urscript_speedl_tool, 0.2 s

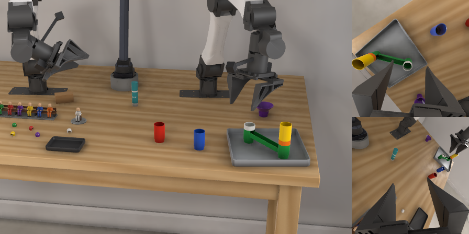R -289 568 1689, 80 58 15, 54 -58 -61, 75. L 186 635 1509, -9 99 -13, -68 4 74, 75. Camera 768, 0 41 91, 100 0 0

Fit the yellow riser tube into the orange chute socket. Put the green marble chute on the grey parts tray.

halt
